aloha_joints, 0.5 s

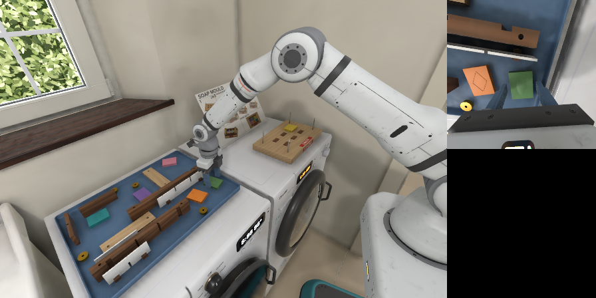R joints 6 52 84 0 44 -4, 676 -68 881, -1 0 -100, -4 -100 0, 61. Torso joints 559. Base. Camera 327 452 1424, 41 -73 -54, -89 -44 -7
[0.111, 0.908, 1.469, 0.005, 0.775, -0.073, 0.56, 0.559, 0.000, 0.000, 0.000]

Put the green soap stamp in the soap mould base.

[0.111, 0.926, 1.467, 0.005, 0.759, -0.073, 0.19, 0.559, 0.000, 0.000, 0.000]
